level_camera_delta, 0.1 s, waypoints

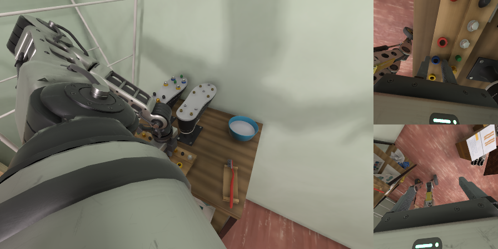R 431 268 -131, 0 100 0, 53 0 -85, 110. L -79 498 335, 0 100 0, 49 0 87, 30. Base. Head 58 44. Camera 530, 0 70 72, 100 0 0

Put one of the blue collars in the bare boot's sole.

R500501501 L500506500499499500500 B500500500 E503498
